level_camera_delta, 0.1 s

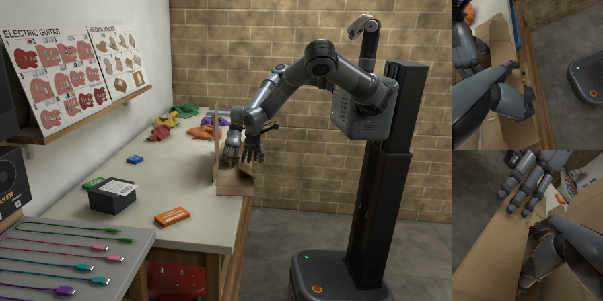R 40 608 1433, -13 99 1, -19 -1 -98, 96, tips 17 -13 122, 29 101 125, 6 108 124, -18 107 121. L 143 567 1275, 17 93 -33, 17 -36 -92, 72, tips 35 -60 102, 33 -143 96, 6 -154 101, -22 -148 92. Base. Camera 1465, 1 37 93, 100 -2 0

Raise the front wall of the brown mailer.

R500515504504498498490t500500500i499489503m500500501r500500499 L492511499492494494501t500500500i500500500m500498497r501509511 B500500500
